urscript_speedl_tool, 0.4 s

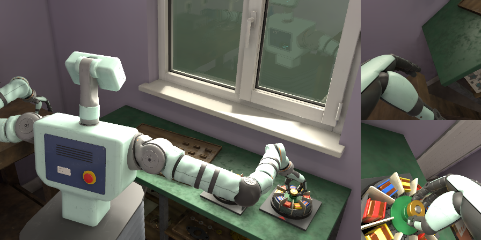R 457 942 1117, -1 100 0, 99 1 -15, 19, tips 11 23 104, 22 55 105, 3 55 105. L -623 812 1493, 0 100 0, -34 0 -94, 81, tips 13 10 103, 18 -89 104, 3 -90 105. Base. Camera 1782, 1 49 87, 100 -1 0

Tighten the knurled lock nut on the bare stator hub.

speedl(in_tool([-0.001, 0.000, 0.000, -0.01, 0.00, 1.57]), a=5) # right
rq_move(238) # right
set_thumb([-0.010, -0.058, 0.036]) # right
set_index([0.008, 0.034, 0.017]) # right
set_middle([-0.001, 0.030, 0.017]) # right
speedl(in_tool([0.000, -0.001, 0.000, 0.00, 0.00, 0.00]), a=5) # left
rq_move(0) # left
set_thumb([0.000, 0.000, 0.000]) # left
set_index([0.000, 0.000, 0.000]) # left
set_middle([0.000, 0.000, 0.000]) # left
set_base([0.000, 0.000, -0.002])
